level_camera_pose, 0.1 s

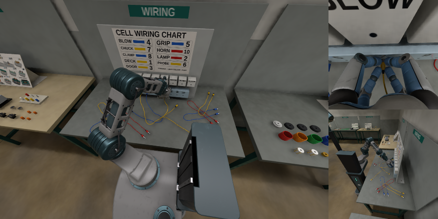R 5 646 679, 10 79 61, 61 44 -66, 17, tips 0 -18 156, 17 0 156, 0 18 156, -18 0 156. Base. Head -83 52. Camera 736, 0 78 62, 100 0 0
R501662420510579561561544434017t500500500i500500500m500500500r500500500 B500500500 E500500

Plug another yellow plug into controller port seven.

R501661419510579561561544434031t500494501i506500501m500508502r492500502
